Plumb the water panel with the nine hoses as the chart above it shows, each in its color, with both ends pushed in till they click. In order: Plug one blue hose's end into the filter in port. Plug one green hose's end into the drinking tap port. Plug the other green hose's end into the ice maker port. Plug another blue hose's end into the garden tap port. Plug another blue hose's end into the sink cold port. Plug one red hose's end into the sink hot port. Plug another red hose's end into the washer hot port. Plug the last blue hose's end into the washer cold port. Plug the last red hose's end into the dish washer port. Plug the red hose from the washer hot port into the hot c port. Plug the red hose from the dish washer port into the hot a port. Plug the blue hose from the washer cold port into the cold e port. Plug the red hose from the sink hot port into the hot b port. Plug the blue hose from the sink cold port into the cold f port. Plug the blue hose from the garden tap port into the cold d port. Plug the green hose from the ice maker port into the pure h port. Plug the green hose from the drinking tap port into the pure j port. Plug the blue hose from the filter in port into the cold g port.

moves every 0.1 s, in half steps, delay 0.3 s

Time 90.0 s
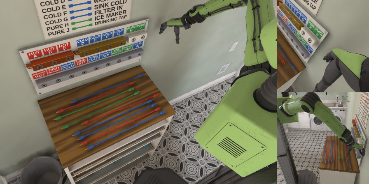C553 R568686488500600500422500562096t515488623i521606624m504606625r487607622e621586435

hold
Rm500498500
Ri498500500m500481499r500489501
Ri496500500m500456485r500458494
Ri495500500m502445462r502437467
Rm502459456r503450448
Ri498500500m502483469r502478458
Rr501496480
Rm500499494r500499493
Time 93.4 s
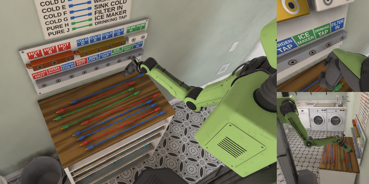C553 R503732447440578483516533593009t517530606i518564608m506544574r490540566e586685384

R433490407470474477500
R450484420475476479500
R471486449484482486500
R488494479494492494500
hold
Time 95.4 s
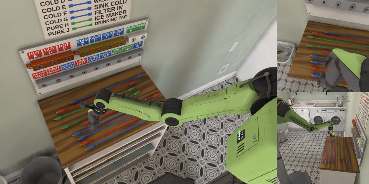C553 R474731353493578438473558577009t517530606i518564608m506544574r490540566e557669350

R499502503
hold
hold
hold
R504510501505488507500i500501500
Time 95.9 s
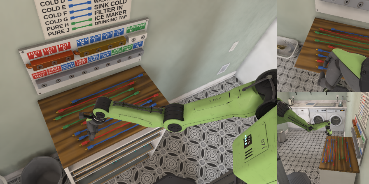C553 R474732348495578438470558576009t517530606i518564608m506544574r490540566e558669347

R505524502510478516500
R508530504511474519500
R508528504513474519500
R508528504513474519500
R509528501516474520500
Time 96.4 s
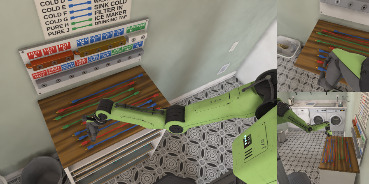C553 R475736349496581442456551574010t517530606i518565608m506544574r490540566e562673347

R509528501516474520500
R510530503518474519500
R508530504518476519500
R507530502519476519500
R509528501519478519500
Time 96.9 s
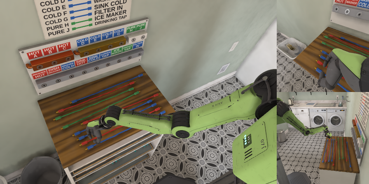C553 R477743350494588453431530566010t517530606i518565608m506544574r490540566e570679345

R510530503519478519500
R510528503521478518500
R509526501520480514500
R506518500512488509500
hold
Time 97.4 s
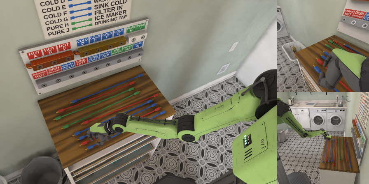C553 R479751351487594468415506553010t517530606i518565608m506544574r490540566e576684344

R498500501501500502500
hold
hold
R500514500
R499526498
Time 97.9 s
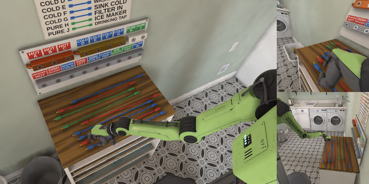C553 R480754351485595473412500548010t517530606i518565608m506544574r490540566e578684343

R497528499
R497526499
R500520500
R501514502
hold
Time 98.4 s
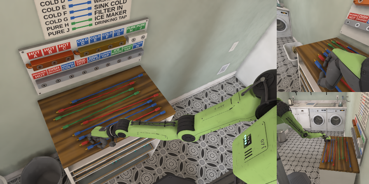C553 R480760351485595473412500548010t517530606i518565608m506544574r490540566e574682344

hold
Rt500504500i500497501
R502506499t500505500i500496501
Ri500496501
Ri500495500
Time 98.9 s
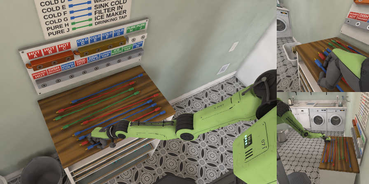C553 R479761351484595473413499548008t517530606i518564607m506544574r490540566e573682345

Rt500501500i501494499
Rt500501500i501494499
Rt500502500i500499499
Rt500502500
Rt500502500
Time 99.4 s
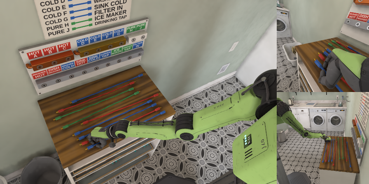C553 R479761351484595473412499548001t518535606i519558608m506544574r490540566e573682345

Rt500503500
hold
hold
Rt500502500
hold
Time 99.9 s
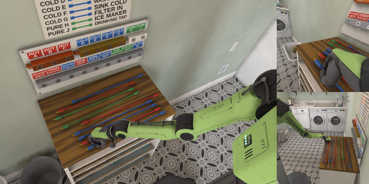C553 R480761351484595473412499548000t517538606i518560608m506544574r490540566e573682345

hold
Rt501502498i501495498
Rt502512492i503486492m500500498r500500498
Rt504520485i505479485m500500497r500500497
R500500500t504521485i504479485m500500497
R499492498t503517489i502483489m500500497r500500497
R501482497t503513493i503487493m500500497r500500497
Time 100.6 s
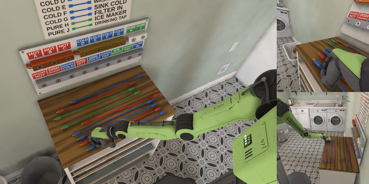C553 R480761351485595473413500548000t517540604i520557607m506544573r490540565e573682345

R499472498t502512494i502488494m500500497
R500466500t503513493i503487493m500500497r500500497
R500460500500498500500t503514492i503486492m500500497
R501460497t503515491i503485491m500500497r500501497
R499472498i503485490m500500497
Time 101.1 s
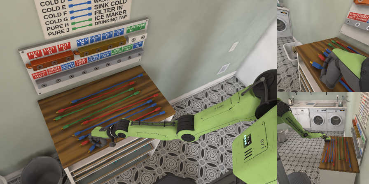C553 R480757351485595473412500548000t517540605i519557607m506544568r490540560e576684344

Rt503516490i503484490
Ri503484489m500501498r500501499
Rt503517489i503483489
Rr499501499
Rt504518488i504483488r499501499
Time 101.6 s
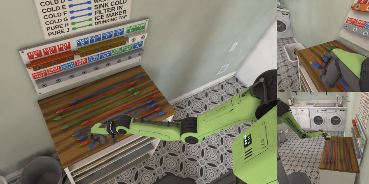C553 R480750351485595473412500548000t517540605i519556608m507544564r490541557e579685343

R496480501493508498500i504482488
R491446505482522498500t504519488
R490412512474534499500t504519487i504481487
R496392518470540498500t504520487
R502382525470542498500t505521485i505480485
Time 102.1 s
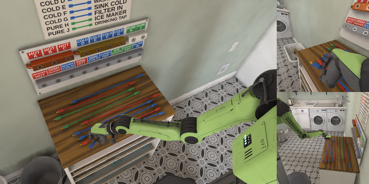C553 R479747351484594470414502551000t517540605i519556608m507545563r489543555e579685343

R506380530471540498500t505523483i505478483
R510382535477538500500
R514384540481534500500
R518384544488530502500
R519386548492528503500
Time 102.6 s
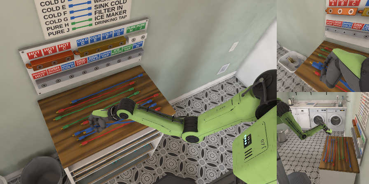C553 R479717357471584454438520576000t517540605i519556608m507545563r489543555e580685346

R520390550495524504500t505523483
R519392548499522504500
R520404544501518504500
R517420534501514504500
R513436525502512506500
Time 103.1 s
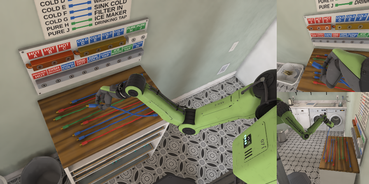C553 R483687369456578457459526588000t516540605i519556608m507545563r489543555e576682356

R513448519501508504500
R514456514501506504500
R513460512501508504500
R513460512499508504500
R512460510500506506500
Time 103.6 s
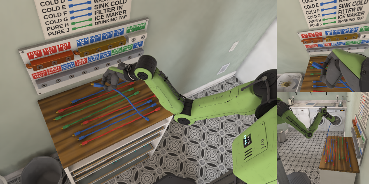C553 R488668377448577463469523592000t516540605i519556608m507545563r489543555e573678362

R513460508500506506500
R515458505500506506500
R522448496498506511500
R534432481494508519500
R540438452487506524500
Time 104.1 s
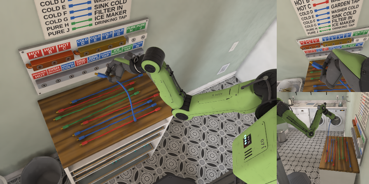C553 R491658380441574467474521594000t516540605i519556608m507545563r489543555e571676366

R540466416477500525500
R541504400466498519500
R543540408458504509500
R541572449460514495500
R536592506469526484500
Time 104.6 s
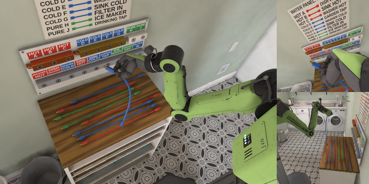C553 R500645368427556461473528592000t516540605i519556608m507545563r489543555e572680356

R533598550479534476500
R537592572487538475500
R543582578494538477500
R552572579499538479500
R563564579502538482500
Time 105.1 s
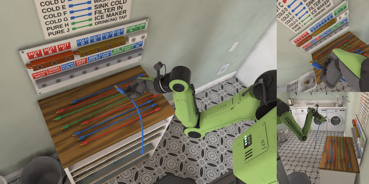C553 R510665365423552463496555584000t516540605i519556608m507545563r489543555e590688355

R573556580505536483500
R582546579509536484500
R587536577512534487500
R594526572516534490500
R597514569518532491500
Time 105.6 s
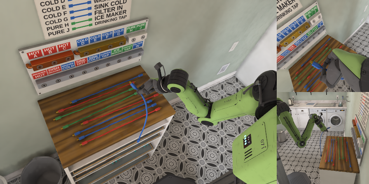C553 R526684387425565490534552578000t516540605i519556608m507545563r489543555e611688372

R599504568521530493500
R599496568524526491500
R557504571519520487500
R486524573506512481500
R426540561491502476500
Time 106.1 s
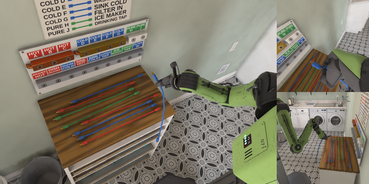C553 R552689407432570522560536572000t516540605i519556608m507545563r489543555e637674393

R394544536480492475500
R389534510475484479500
R401522491477480485500
R433510484485484493500
R468502488493492498500
